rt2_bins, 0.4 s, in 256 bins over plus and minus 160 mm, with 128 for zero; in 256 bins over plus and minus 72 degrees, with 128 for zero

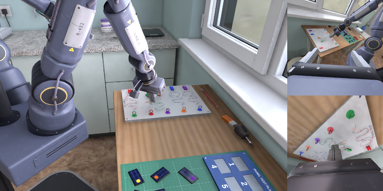R 393 -330 48, 43 7 -90, -17 99 0, 1. L 378 52 250, -4 -93 -38, -95 -7 29, 110. Camera -228 -743 500, 69 51 -50, 60 -80 0

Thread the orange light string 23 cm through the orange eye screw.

0 144 96 143 127 130 145 255 128 128 128 128 128 128 0
